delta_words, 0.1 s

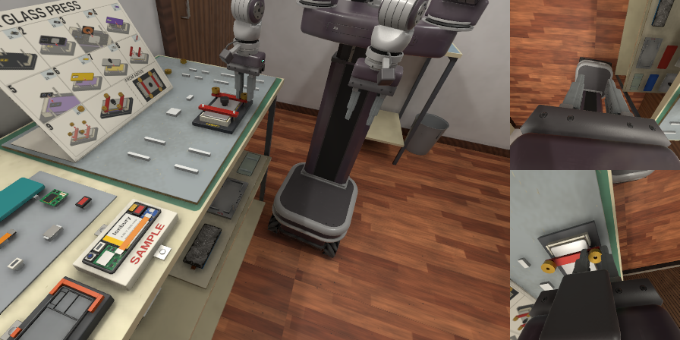R -10 350 711, 0 100 -1, 92 0 -38, 25. L 273 306 541, 0 100 1, -90 -1 44, 40. Base. Camera 1253, 4 68 73, 100 -6 0

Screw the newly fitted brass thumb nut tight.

R right 0 tipaway 0 open 11 L right 0 B500500500
